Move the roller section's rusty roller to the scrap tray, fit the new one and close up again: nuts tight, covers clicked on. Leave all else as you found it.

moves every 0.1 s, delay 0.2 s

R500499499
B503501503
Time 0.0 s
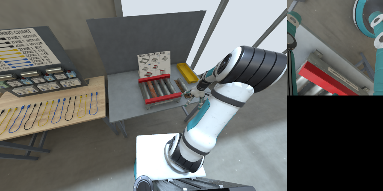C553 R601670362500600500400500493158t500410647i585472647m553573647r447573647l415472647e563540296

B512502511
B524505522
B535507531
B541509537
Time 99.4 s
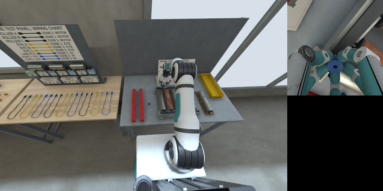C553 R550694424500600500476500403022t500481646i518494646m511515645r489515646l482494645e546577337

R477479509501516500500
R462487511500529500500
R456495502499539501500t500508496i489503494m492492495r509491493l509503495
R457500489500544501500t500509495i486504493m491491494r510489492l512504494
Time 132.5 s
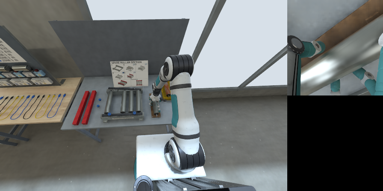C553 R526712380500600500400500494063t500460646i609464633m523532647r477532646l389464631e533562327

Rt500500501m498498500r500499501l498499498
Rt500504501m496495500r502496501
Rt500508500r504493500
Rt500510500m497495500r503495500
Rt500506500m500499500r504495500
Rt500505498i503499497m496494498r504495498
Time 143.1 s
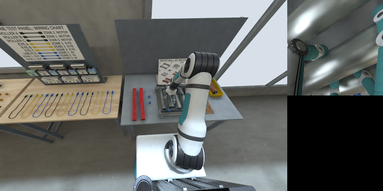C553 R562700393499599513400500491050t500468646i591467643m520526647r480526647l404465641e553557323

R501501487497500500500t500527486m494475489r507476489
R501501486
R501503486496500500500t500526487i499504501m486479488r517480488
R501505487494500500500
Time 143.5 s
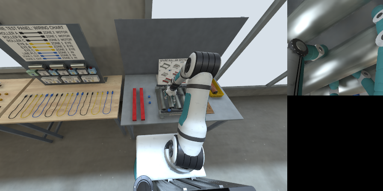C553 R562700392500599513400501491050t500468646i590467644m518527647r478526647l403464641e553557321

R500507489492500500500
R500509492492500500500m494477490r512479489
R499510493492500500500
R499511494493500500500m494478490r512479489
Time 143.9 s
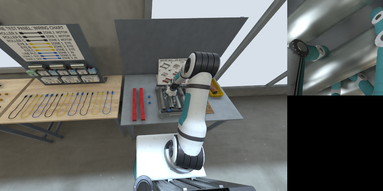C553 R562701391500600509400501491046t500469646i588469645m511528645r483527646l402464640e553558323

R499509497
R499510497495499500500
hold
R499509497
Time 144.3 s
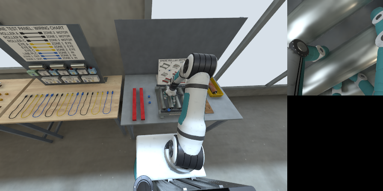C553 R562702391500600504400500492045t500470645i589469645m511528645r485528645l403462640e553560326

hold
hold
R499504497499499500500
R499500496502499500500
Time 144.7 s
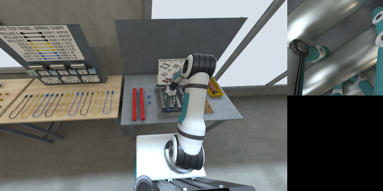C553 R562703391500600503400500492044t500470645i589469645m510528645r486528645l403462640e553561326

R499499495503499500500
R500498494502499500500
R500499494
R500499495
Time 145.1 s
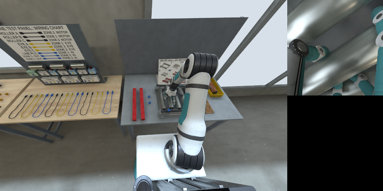C553 R562702390500600506400501493045t500470645i589468644m511528645r486528645l404463641e553559324

R500498496
R501499497
R501498498
hold
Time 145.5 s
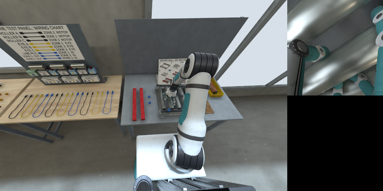C553 R562703388500600506400501492045t500470645i590468644m511528645r486528646l404465642e553559324

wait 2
R500499499499500500500
R500502499498500500500
R500503500497499500500
R501502500497499500500
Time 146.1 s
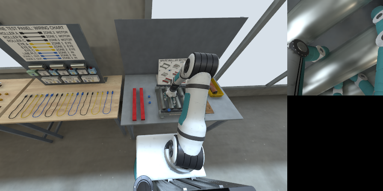C553 R562703388500600505400500492045t500470645i590468644m511528645r487528646l404465642e553559325

R501502500498500500500
R501502500498500500500
R500501500
R499501500499499500500
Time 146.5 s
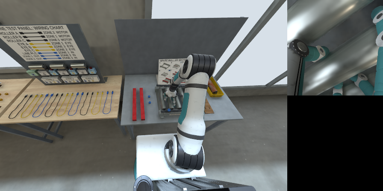C553 R563705388500600500400500492045t500471645i590468644m511528645r486528646l405465642e553562327

hold
hold
hold
R500497499501500500500
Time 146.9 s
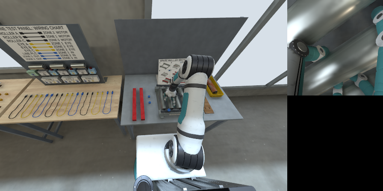C553 R562706388500600498400500492045t500470645i590468644m511528645r486528646l405464642e553563327

hold
hold
hold
R500497499
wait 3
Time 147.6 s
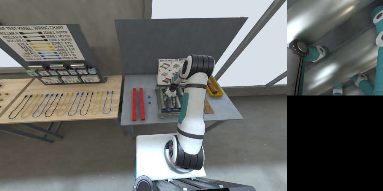C553 R563706388500600498400500493045t500470645i590468644m511528645r486528646l405465642e553563327

R499500499500500500500t500516493i499502501m494485494r507485493l500503501
R499501499500499500500t500505498i500501500m498495498r502495498l499501500
R499500499t500499500i500501500m500501500r500501500l499500499
R499500499l499500500
Rm501500500r499501500l499501500
R499498499t500500499m501500500r499501500
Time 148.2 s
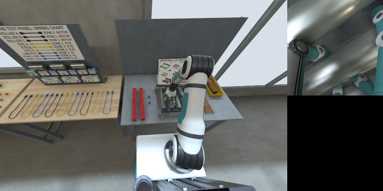C553 R563706389500600498400500492047t500469646i590468644m511529645r486529646l406464642e553563328

R499487499t500497500i503500499m504503500r496504500l496501498
R498474500t500496500m505504500r496504500l496501498
R495461506t500497500i503500499m505503500r496504500
R491459514500503500500i508498495m504501500r497501500l493499495
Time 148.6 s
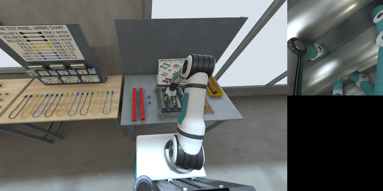C553 R562701389500600498400500492054t500465646i592468643m514532645r483532646l403465641e553560325

R486471525499518499500t500499501i513497492m504499501r497499500l490499493
R482487532499534497500t500499501i515497490m504498501r497498500l492500494
R481496533499542496500t500499501i512498492m504498501l495501496
R482498531500544496500i507499494l494500495
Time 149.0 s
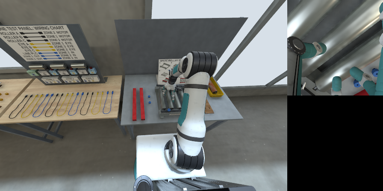C553 R557689399502600497402502517059t500463646i605465636m520532646r479532646l396464636e549559325

R483499530500545496500i504499496r499499500l493498494
R483499531501546496500l494498495
R482499532502547495500
R482499532502548495500i501500499
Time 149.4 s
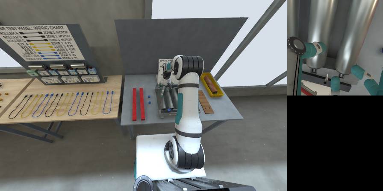C553 R550689410505600495427508568060t500462647i611464630m522531647r478531646l390464631e545565330

R481500532502548495500
R483500531503547495500
R484500529503543494500
R487499523503535495500
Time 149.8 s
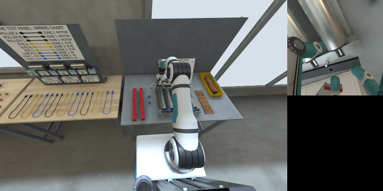C553 R542689424509599492489509599060t500462647i612464629m522531647r478531646l387463629e540578338

R490499517503527496500
R495498509502516498500
hold
hold
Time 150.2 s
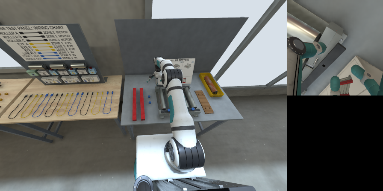C553 R536689433512599491536504593060t500462647i612464629m522531647r478531646l387463629e537592343

hold
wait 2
R502499499
hold
R502500499
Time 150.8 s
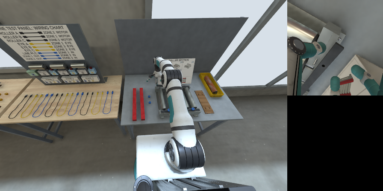C553 R536689434512599491538504592060t500462647i612464629m522531647r478531646l387463629e537593343

hold
hold
hold
Rt500498501m501501501r499502501
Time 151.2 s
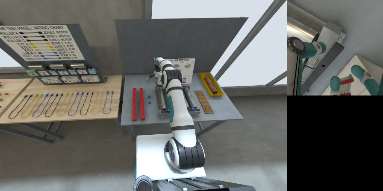C553 R537689434512599491538504592060t500462647i612464629m522531647r478531646l387463629e537593343

Rt500486504m508510504r492511504
Rt500472504m519525504r482525504
Rt500458500m526535500r474535500
Rt500463497m523531496r478530497
Rt500476495r486519495
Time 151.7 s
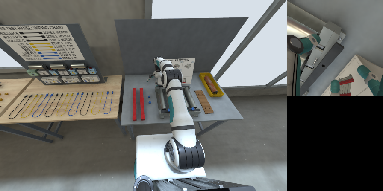C553 R537689434512599491538504592101t500441651i612464629m535547652r466547651l387463629e537593343

Rt500489497
hold
Rt500499500
Rt500506500m499499499r502497500
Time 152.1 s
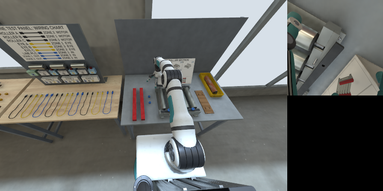C553 R537689434512599491538504592158t500410647i612464629m553572647r448572647l387463629e537593343

Rt500516504m492489504r510486505
Rt500536507m486482505r513482505
Rt500536505m486482504r513482504
Rt500536501m486482503r513482502
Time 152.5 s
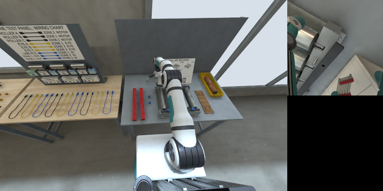C553 R537689434512599491538504592145t500421649i612464629m549566649r453565649l387463629e537593343

Rt500524498m487482501r513482501
Rt500517496m487482499r513482499
Rt500512494m487482497r513482497
Rt500508496m488483496r513483496
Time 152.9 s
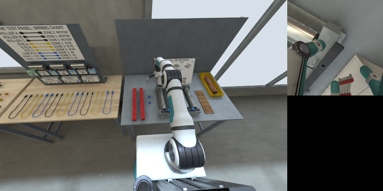C553 R537689434512599491538504592073t500465651i612464629m529541652r471540652l387463629e537593343

Rm490486496r509487496
Rt500502499
Rm497496498
hold
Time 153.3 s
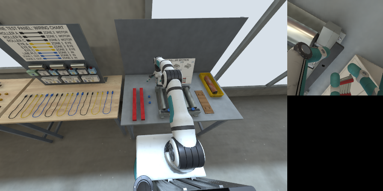C553 R537689434512599491538504592041t500473647i612464629m517524648r483523648l387463629e537593343

R501500499t500488499m508511498r492511498
R501510499t500487494m507510494r493510494
R501521500t500494490m504505490r497505490
R501526500t500503488m499498488r502498488
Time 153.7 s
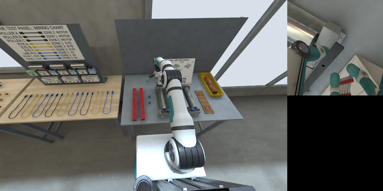C553 R537690434512599491538504592049t500468646i612464629m519526646r481526646l387463629e537593343

R501524499t500508493m501500499r500500499
R501519498t500509497i499500502m495493497r505494497l502501502
R501513499t500497502i501500500m499499497r501499497l500500499
R501507499t500496499m499499495l499500499
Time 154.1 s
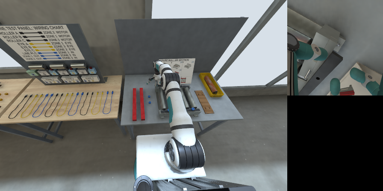C553 R537700434512599491538504592050t500470634i612464629m520528637r480527637l388463629e537600345

Rt500497498m500500498r500500498
Rt500502498
Rt500507498i498500502m495493496r505493496l503501503
Rt500500501i499500500m499499500r501498500l500500501
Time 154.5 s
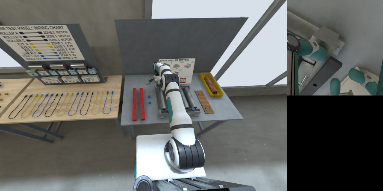C553 R537703434512599491538504592046t500468633i613464629m518525633r482525633l387463629e537603345

Rt500502500m498497500r502497500
Rt500504500m497496501r503496501
Rt500509500m495493501r505493501
Rt500510500m494491500r506491500
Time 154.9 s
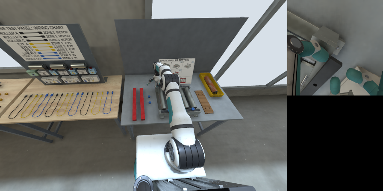C553 R537703434512599491538504592038t500471633i612464630m516521632r485521632l388463630e537603345

Rt500508500m494492500
R501500499500501500500t500502497i500500501m499500498r500496497l501500500
Rt500504494i498501503m499500496r501493493l503501503
Rt500506493i494502505m499499496r502491492l506502505
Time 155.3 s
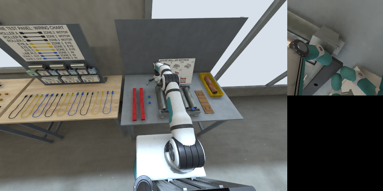C553 R537703434512599491538504592022t500479635i612464629m509512633r490518635l388464630e537602346

Ri494502505m499498497r501492494l506502505
R500498498t500509495i494502505m498496498r502490495l506502505
Ri494502505r501489495l506502505
Ri494502505
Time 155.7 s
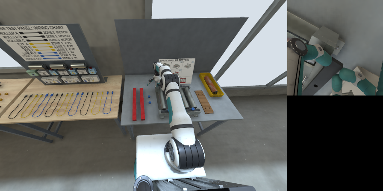C553 R537703434512599491538504592022t500478632i607465634m508512629r491518632l395466636e537603345

Ri494502504
Ri494502504
R501498499i494502504r500489494
R501496499500500501500i494502504
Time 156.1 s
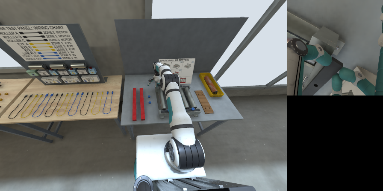C553 R536703434512599491538504592022t500478633i599468640m508512630r491518633l400467640e536603345

R501492499501500503500
R502487499501501504500
R502484498500501505500
R502483498500501505500r499488494
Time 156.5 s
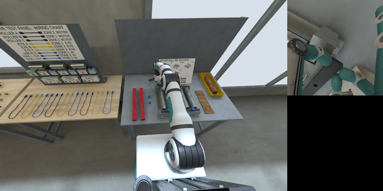C553 R537701434509599491538505592022t500478633i594470643m508512630r491518633l400467640e537601345

R502483497500500505500
R502486495500499504500
R502490492500498503500
R501495487500497501500
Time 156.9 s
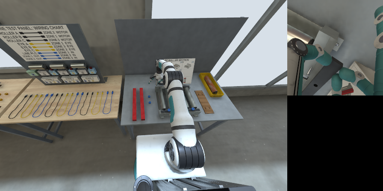C553 R537695434502600491537507593022t500478633i593470644m508512629r491518633l400467640e539596344

R501498485500495500500i500500499r498487494
R500499485500495500500
R500500488500496500500i499500500
R501501492i496501502r497487495
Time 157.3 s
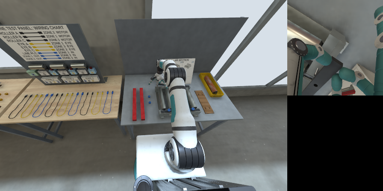C553 R537693428501600491530508595022t500478633i593470644m508512629r491518633l400467640e540587341

R501500496
hold
hold
R501499499500501499500
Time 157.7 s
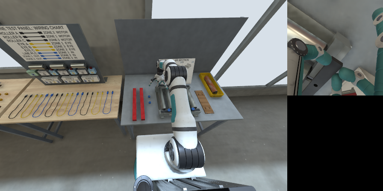C553 R537694427502600491528508596021t500477633i589471645m508511629r491517633l400467640e540585341

R501500499
R500503499500501499500
R500505499500501499500
R500506499500501498500
R500505499501501497500
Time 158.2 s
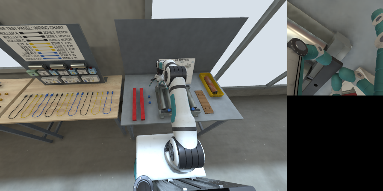C553 R537695427503600491528507596021t500477633i589471645m508511629r491517633l400467640e539586341

R500507498501500497500
R500509498500500497500
R499510498500501497500
R500509499500501497500t500510493m500497498r496487494
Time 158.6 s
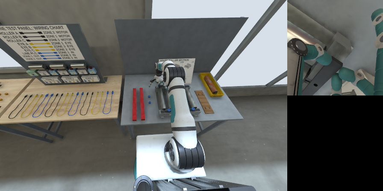C553 R537699427507599492528506596021t500477633i589471645m508511629r491517633l400467640e538588342

R500506499500501498500
R501504499500501498500
hold
hold
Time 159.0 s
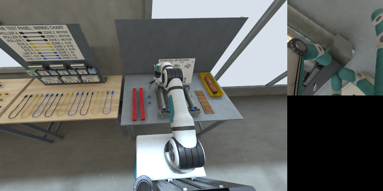C553 R536702427511599492528505596021t500477633i589471645m508511629r491517633l400467640e536591343

hold
R501499499501500500500t500505496m500499499r500495497
Rt500500501m500499500r500499500
Rt500499500m500501500r500501500
R501499499m501501500r499501500
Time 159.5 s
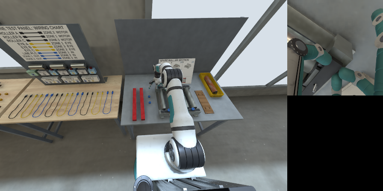C553 R536703427512599492528504596022t500477633i589471645m508511629r491517633l400467640e536591342

R501500499500501501500t500498500
Rt500498500m501502500r498502500
Rt500495500i502499499m503505501r496504500l499500499
R501497499t500493499i512496493m507509502r494506500l494498495
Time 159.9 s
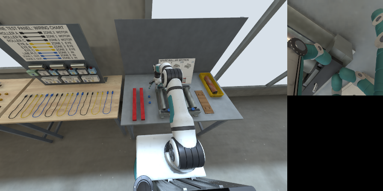C553 R536703427512599492529504596024t500476634i589471645m509512629r490518633l400467640e536591343

R501488499t500495499i515495491m507509502r494505500
R499477497500499500500t500498499i515495491m505507502l488497491
R492469490500498500500i512496491m503504502l491497493
R483468483500495501500i509497493
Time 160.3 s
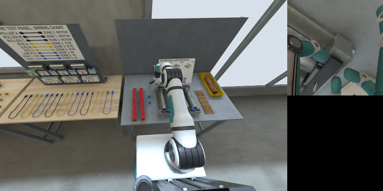C553 R536700427512599492529504596041t500469633i601467639m515521631r484524633l395466636e536588341

R479478480499479503500i506498495
R480490479498461505500l499500499
R482497480497452506500i502500498
R482498481498450506500i501500499
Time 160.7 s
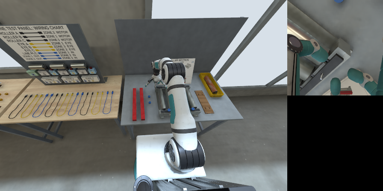C553 R529690420511599494507506600044t500469632i612464630m517524633r483525633l389464631e533575336

R481499481499450506500
R481499480499450506500i502499498
R481499480500451505500
R482499481501452504500
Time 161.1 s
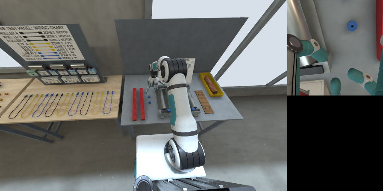C553 R521689412505600497438506578044t500469632i611464631m517524633r483525633l389464631e531567331

R485499484501459503500i501500499
R488499487501468503500
R494499492500481502500
hold
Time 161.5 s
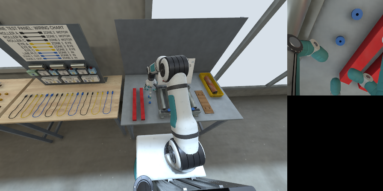C553 R513689405501600500403501525044t500469632i612464630m517524633r483525633l389464631e529562327

Ri502499498
hold
Rm501501500r499500500
Rt500494506i497501502m505506506r495505505l501500501
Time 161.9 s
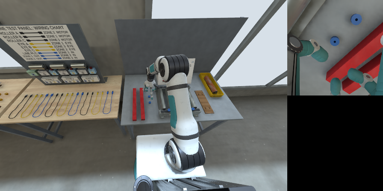C553 R512689404500600500401500514044t500469632i611464631m517524633r483525633l389464631e529562326

Rt500479513i488504509m515521514r485520514l510503507
Rt500458515i479507514m525535515r475534515l520506513
Rt500454508i478507513m529540507r471540507l522507513
Rt500464501i484505509m521529500r479529500
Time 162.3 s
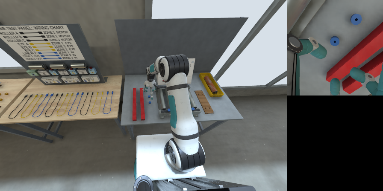C553 R512689404500600500401500514061t500462639i608465633m523531640r477531640l392465634e529562326

Rt500480497m511516497r488516497l508503504
Rt500492498
hold
Rt500505500i497501499m499498499r502498499l502501499
